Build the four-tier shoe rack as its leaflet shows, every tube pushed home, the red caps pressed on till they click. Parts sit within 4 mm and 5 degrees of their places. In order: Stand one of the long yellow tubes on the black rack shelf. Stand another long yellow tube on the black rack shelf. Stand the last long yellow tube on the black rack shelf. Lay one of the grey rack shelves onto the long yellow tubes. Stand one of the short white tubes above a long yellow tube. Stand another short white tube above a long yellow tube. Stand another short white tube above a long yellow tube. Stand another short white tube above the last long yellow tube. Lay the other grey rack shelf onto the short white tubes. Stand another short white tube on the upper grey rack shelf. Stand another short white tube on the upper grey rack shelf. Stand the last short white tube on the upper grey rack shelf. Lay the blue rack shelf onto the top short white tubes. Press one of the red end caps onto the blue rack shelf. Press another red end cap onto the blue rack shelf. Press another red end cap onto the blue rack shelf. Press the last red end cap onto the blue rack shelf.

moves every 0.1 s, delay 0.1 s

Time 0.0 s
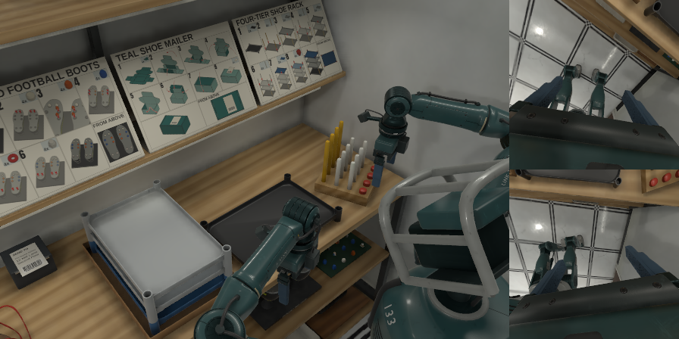C536 R586693502500600500553500585110e657649480 L521717429499600500553501585110e483676367

hold
R500498500 L500498500
R500492500e500492500 L500492500e500492500
R500485500e500484500 L500485500e500484500
R500479500e500479500 L500479500e500479500
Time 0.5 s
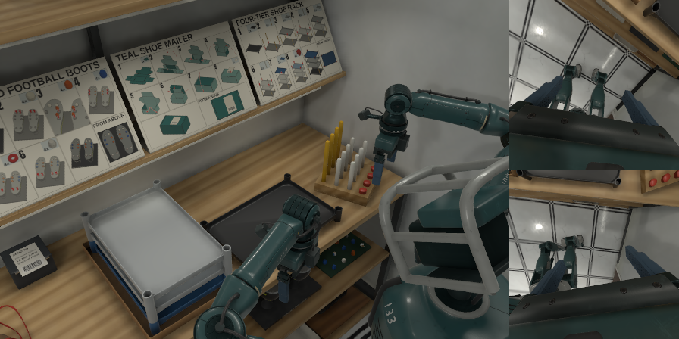C536 R586689502500600500553500585110e657645480 L521714429499600500553501585110e483673367

R500475500e499478499 L500475500e500477500
R500476500e499478499 L500476500e500478500
R500477500e500479500 L500477500e500479500
R500479500e500480500 L500479500e500480500
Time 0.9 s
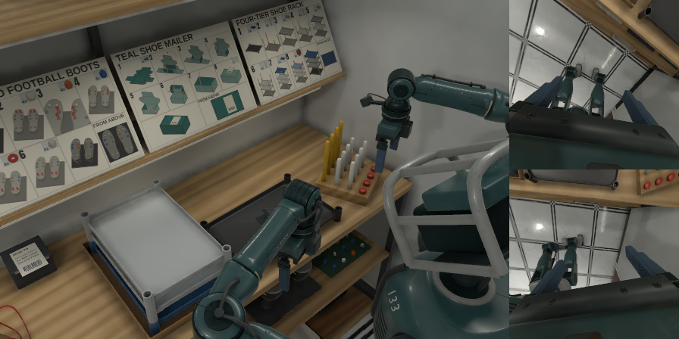C536 R586679502500600500553500585110e656636480 L521703429499600500553501585110e483663367

R500480500e500480500 L500480500e500480500
R500482500e500480500 L500481500e500480500
R500481500e500480500 L500481500e500480500
R500480500e500480500 L500481500e500480500
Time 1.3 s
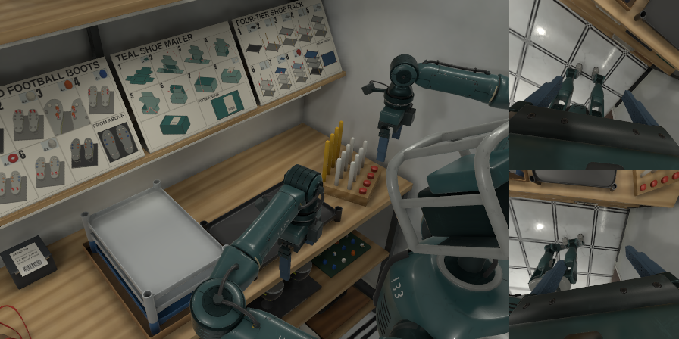C536 R586670502500600500553500585110e656627480 L521695429499600500553501585110e483654367

R500480500e500480500 L500480500e500480500
R500483500e501481501 L500482500e500481500
R500489500e501485502 L500489500e499485500
R500495500 L500496500
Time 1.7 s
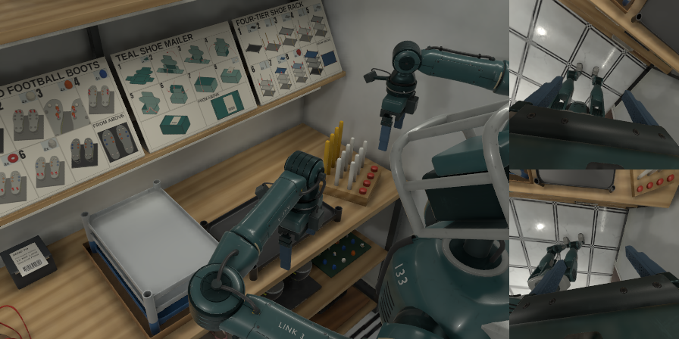C536 R586663502500600500553500585110e657619480 L522687429499600500553501585110e483646367

hold
hold
hold
L500499500
B501500499
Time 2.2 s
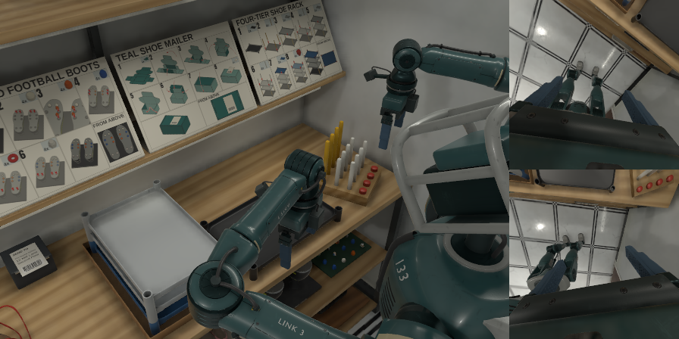C536 R586663502500600500553500585110e657619480 L521687429499600500553501585110e483646367

B509499492
B523498480
B538497467
B549496456
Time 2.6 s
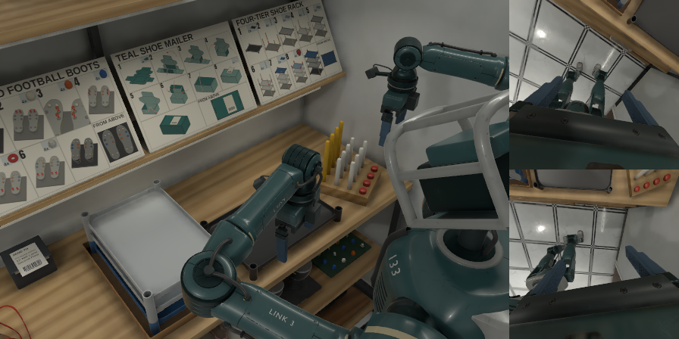C536 R586662507500600500557500582110e655619482 L518687438499600500557501582110e475646378

B556495449
B559495447
B557495449
B551495455
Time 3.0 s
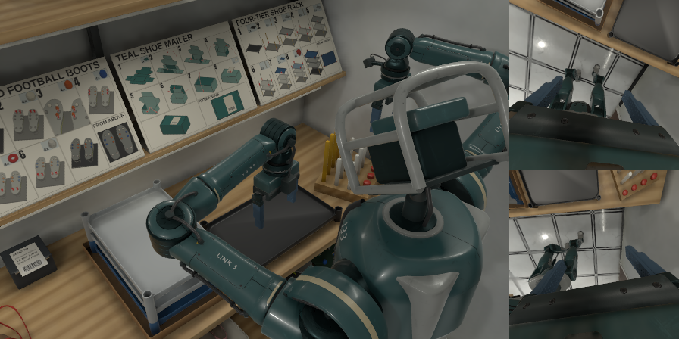C536 R586663522500600500569500572110e651619487 L508687465499600500569501572110e458646412

B541496463
B528497475
B513499488
hold
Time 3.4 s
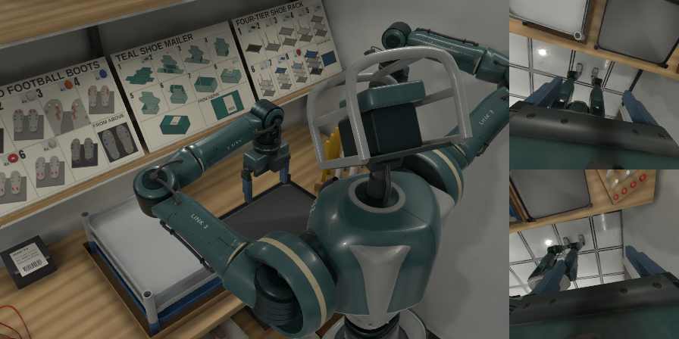C536 R587663531500600499575500566110e650619490 L505688480499600500575501566110e450646431

hold
hold
hold
hold
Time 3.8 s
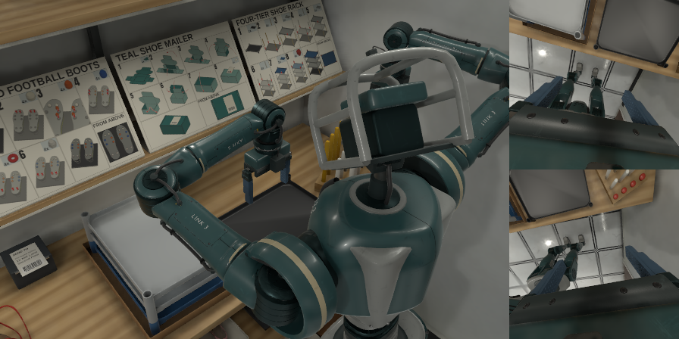C536 R588663530500600500575500566110e650619489 L506687479499600500575501567110e451646430

hold
hold
hold
L502501500500499499500
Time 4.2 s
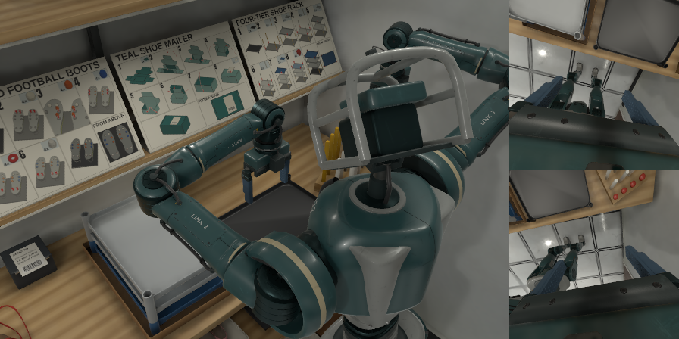C536 R588663530500600500575500566110e650619489 L505687479499600500575501567110e451646431

L505501499499497496500e499501499
L508502497498494493500e497498496
L511502496498490490500e496499495
L516501495497487487500e495500494
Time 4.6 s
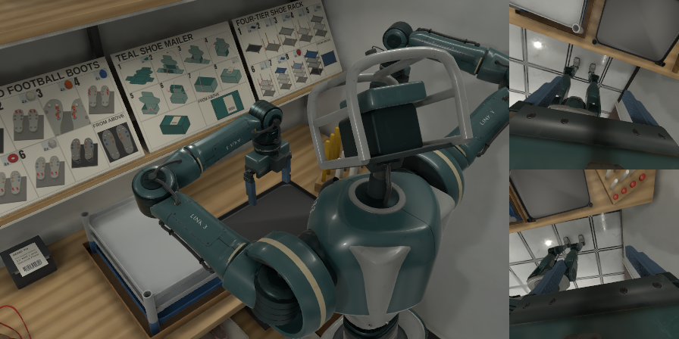C536 R588663530500600500575500566110e650619489 L509688478509600498568495573110e449646429

L520500495495484484500e494498492
L522498495493480481500e493497490
L524494496491477479500e492498489
L526489498488473476500e491498487
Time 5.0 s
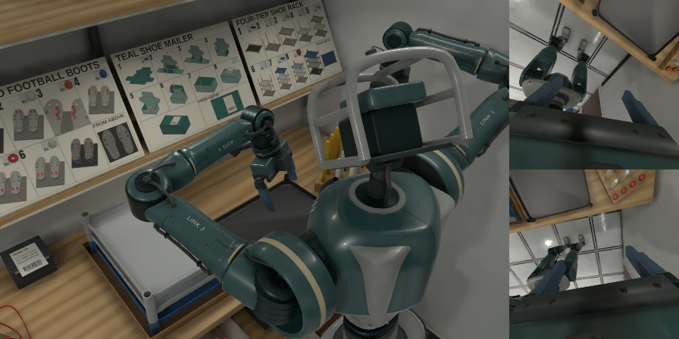C536 R588663530500600499575500566110e650619489 L518687476536593495542488590110e447645425

L526484501485469474500e490498485
L524478506482465472500e490498484
L520472512479462470500e489501483
L514468519476460468500e489499481
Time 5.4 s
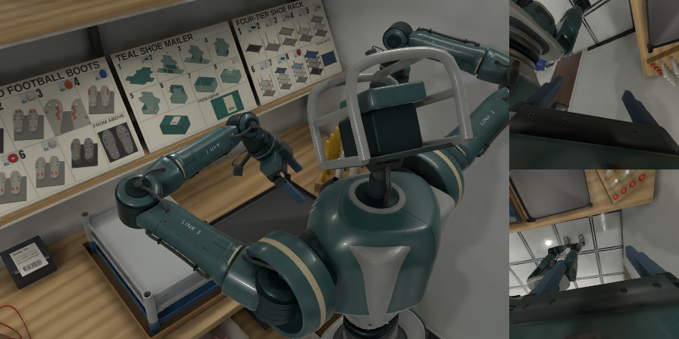C536 R588663530500600500575500566110e650619489 L529678478571570503489507599110e442644419

L505465526473458465500e489498479
L493464534470456464500e490500480
L479465540467455462500e489501477
L464469544466455460500e490501477
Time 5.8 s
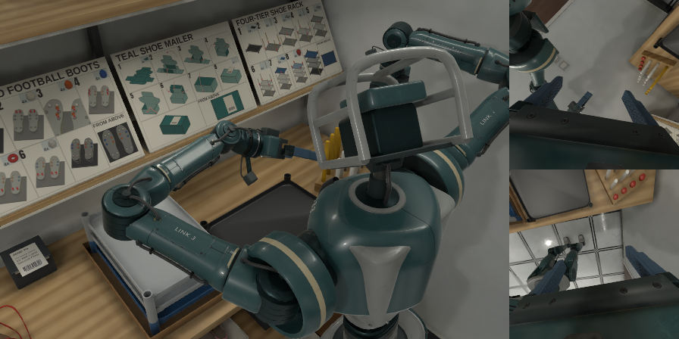C536 R588663530500600500575500566110e650619489 L526663492588533534452563561110e438644410

L449477546465454457500e491501477
L436487543465454456500e492501477
L424499537466455455500e493501477
L416511529467455454500
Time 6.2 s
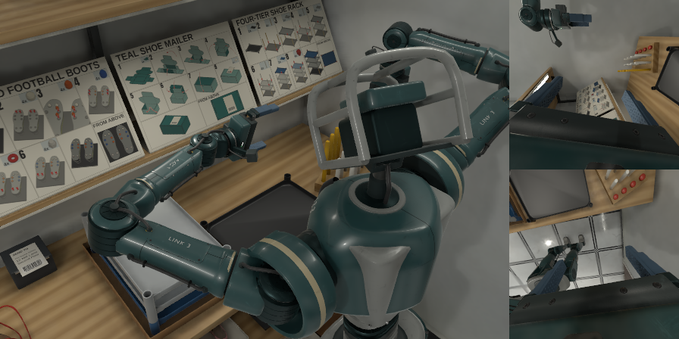C536 R588663530500600500575500566110e650619489 L500657510562512578491599492110e435644400

L412523518469455454500
L412533505471455455500
L415542491473455457500e496501478
L423546480476457460500e497500480
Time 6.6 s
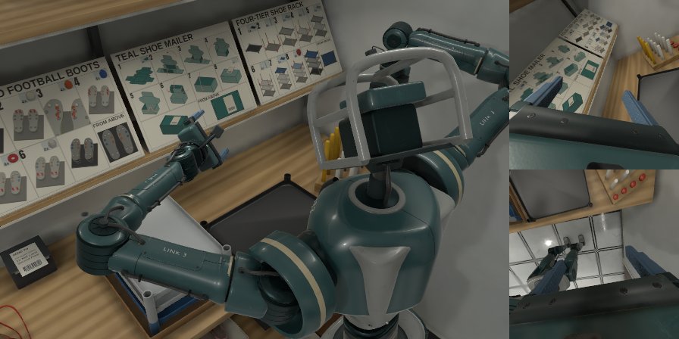C536 R588663530500600500575500566110e650619489 L462670513512526596567569473110e432644390

L432549470479458463500e498500482
L442550462480460467500e498502482
L454547457482463471500e499502484
L464544455484466474500e499502485
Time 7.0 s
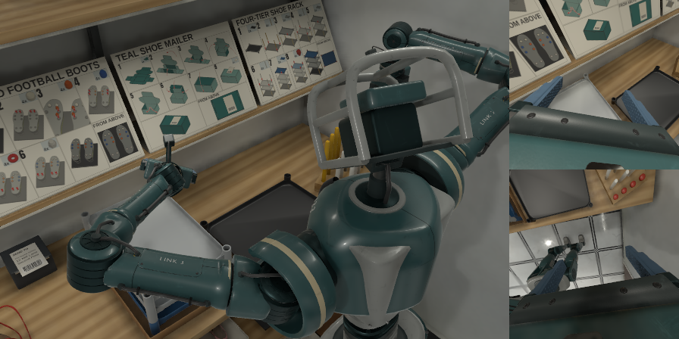C536 R588663530500600500575500566110e650619489 L437691498478556580597521511110e432645382

L473538456486469478500e500500488
L481533459487473481500e500500490
L488526464489478485500e500501492
L492521469491482489500e500501493
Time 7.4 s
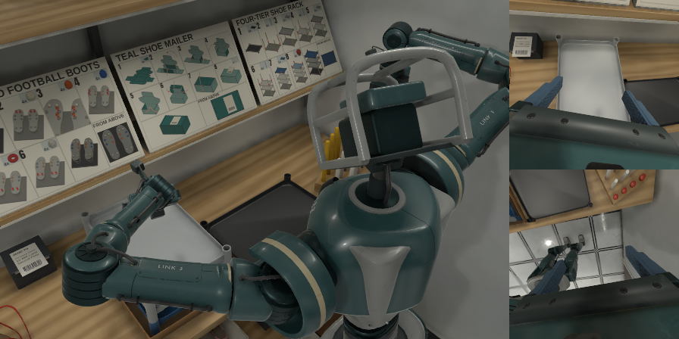C536 R588663530500600500575500566110e650619489 L428706480470577556587499549110e431646377

L495515477493487492500
L497509486495491495500
L499504493497495497500
L501501498499499499500
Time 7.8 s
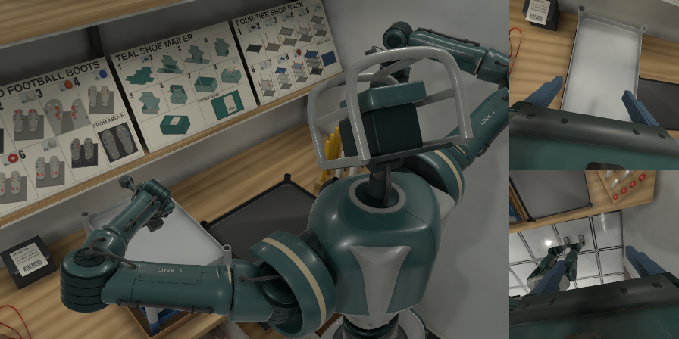C536 R588663530500600500575500566110e650619490 L426710472469583545579496561110e431646376

L500500500
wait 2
R500500501
R502502504501501501500
R504505510501504503500
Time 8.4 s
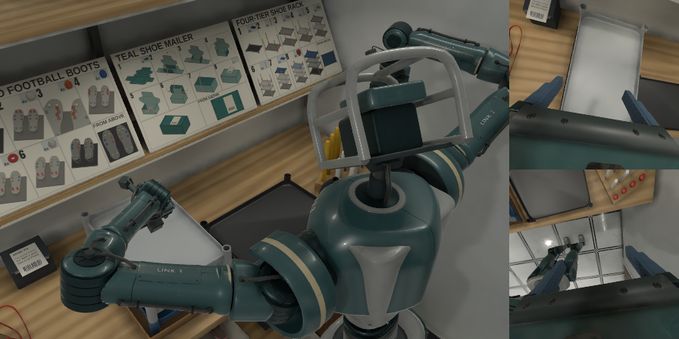C536 R588663530500600500575500566110e650619490 L426710472469583546579496561110e431646376

R507510518502506505500e508516505
R509514526503508506500e510523508
R510520533504510507500e510529510
R510527537504511507500e510534512
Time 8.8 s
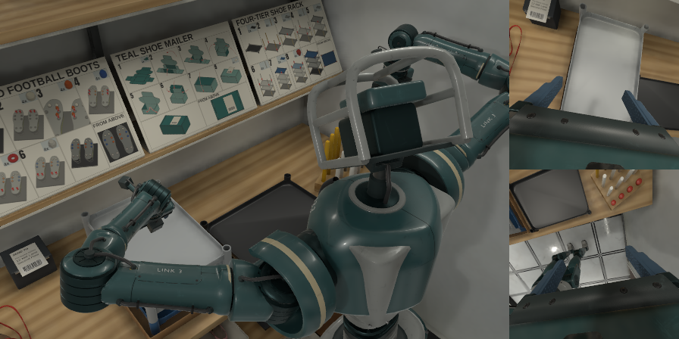C536 R591668539492600503581504558110e654628493 L426710472469583546579496561110e431646376

R508533540504511507500e507538516
R504539543504511507500e503541519
R498544543504510506500e498541521
R491546542505509503500e492541524 L500500500
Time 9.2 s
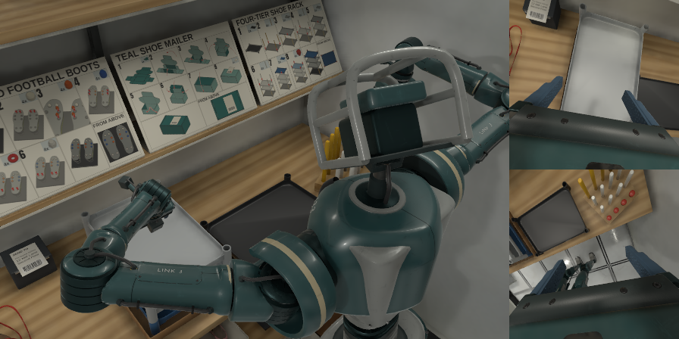C536 R593683557482598511589511545110e655646501 L426710472469583546579496561110e431646376

R483546540506507501500e486539527
R475544537507504500500
R470539534507501498500
R467533530508500497500e473523525 Le500500499
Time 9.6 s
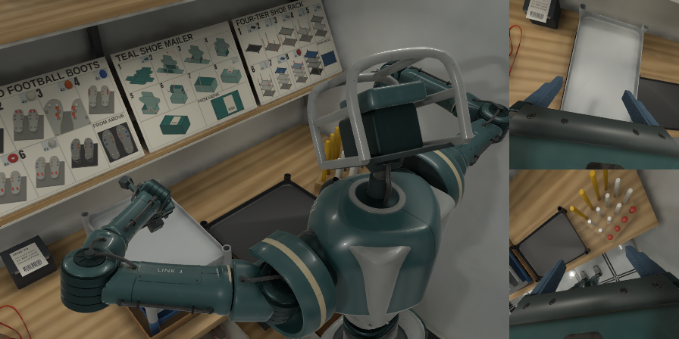C536 R585702573482596520592509539110e647661512 L426710472469583546579496561110e431646376

R465526527509499497500e473515523
R466517524510498496500e474508520
R470512519509497496500e475507517
R475507515508497497500e481504512
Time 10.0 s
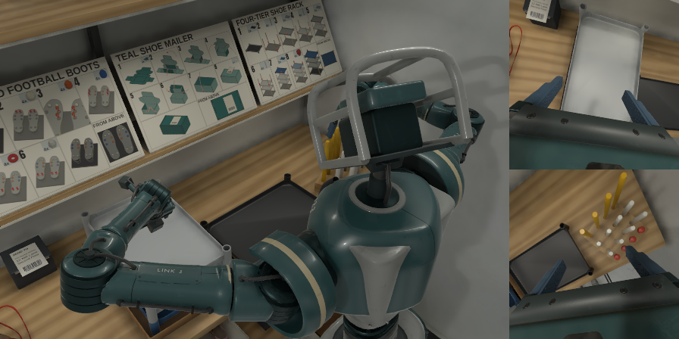C536 R570712585487594532591499541110e635666521 L426710472469583546579496561110e431647376

R482505511506498498500e485502509
R490502507504499499500e493500504
R495500503
hold
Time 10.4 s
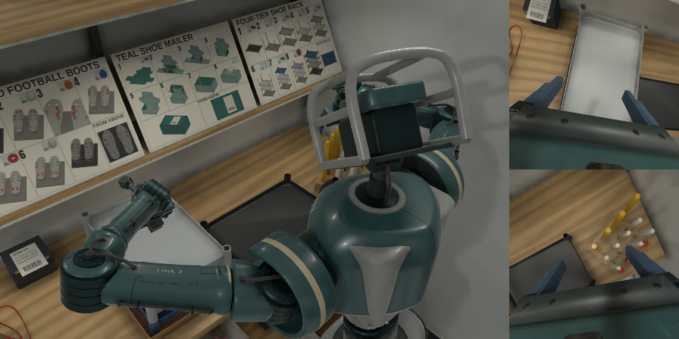C536 R564714589488592538590494543110e631667524 L426710472469583546579496561110e431647376

hold
R505501496501497502460 L498509500499500501460
R509502493501494504460 L497517501498500502460
R509507495500494505460 L497519501498500502460e499503509
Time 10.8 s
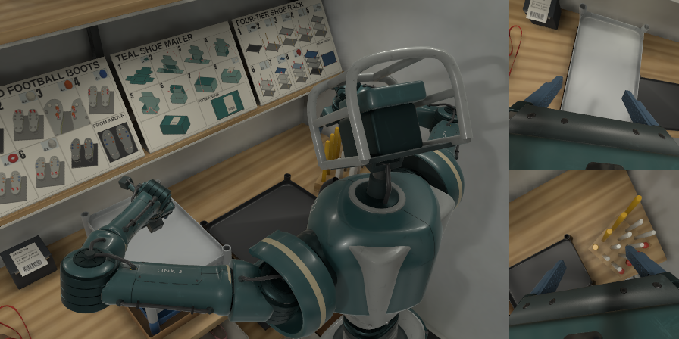C536 R565714588485591539589495546103e635666521 L426713472469584545579497561104e431648377

R506514498500494505460 L496516500499499502460
R502519502500496503460 L497510500499500501460
R498518505500499501460 L499504500499500500460
R498512504500500500462 L500500500500500500460
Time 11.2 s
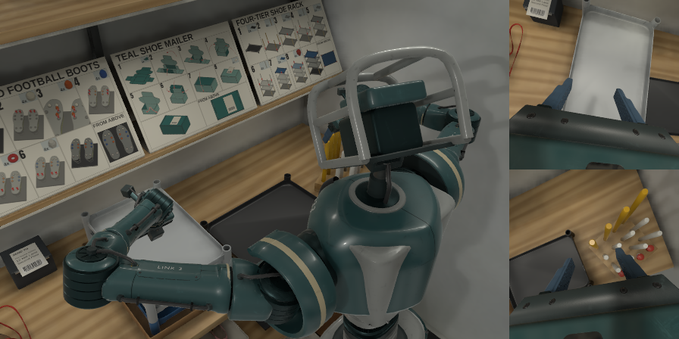C536 R566720587477590537585500552067e637666520 L425718473467584543579500561068e431649379

R499504502 L500500500500500500460
L500500500500500500463
hold
R500500500 L500500500
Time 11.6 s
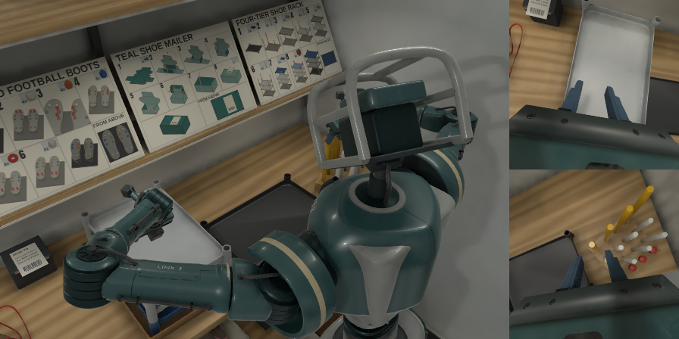C536 R566722588477590537585500552034e636667520 L425718473467584543579500561032e431649379

hold
R500501500
R497512505
R494524510
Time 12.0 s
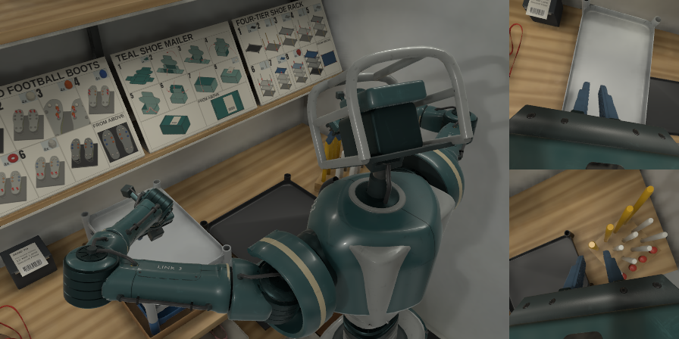C536 R566722589477590538585500552034e636667521 L425718473467584543579500561018e431649379

R492531512
R492532513
R493528511
R494522508
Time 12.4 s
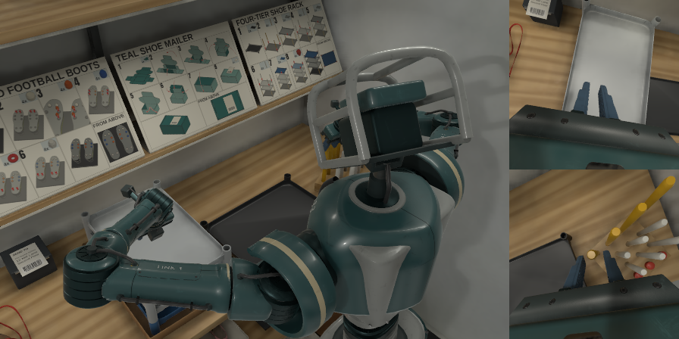C536 R562735594477590537585500552034e629673524 L425718473467584543579500561018e431649379

R497512505
hold
R500500500
R500500499500500501466
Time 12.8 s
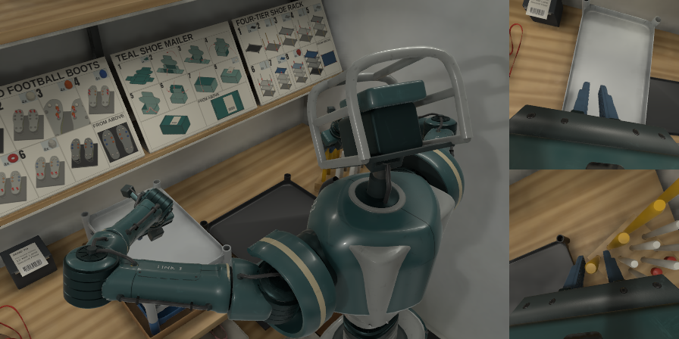C536 R561740596477590537585500552034e627674524 L425718473467584543579500561018e431649379

R500500500
hold
hold
hold
